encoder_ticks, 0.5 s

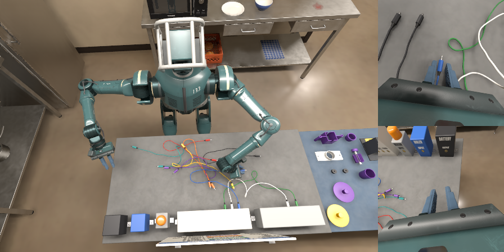R joints 119 105 -115 124 -96 56 3, 412 -412 176, 61 19 -77, 29 -96 0, 23. L joints 84 39 -112 98 -115 101 156, 443 309 19, -2 63 -78, 100 4 1, 22. Torso joints 369. Base. Camera 703 8 1159, -45 1 -89, 6 100 -2
3396,3247,738,3453,951,2689,2082,23,3001,2489,779,3158,737,3195,3828,22,369,0,0,2048

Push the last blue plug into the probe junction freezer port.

3396,3247,738,3453,951,2689,2082,23,2997,2490,777,3154,733,3190,3826,0,369,0,0,2048
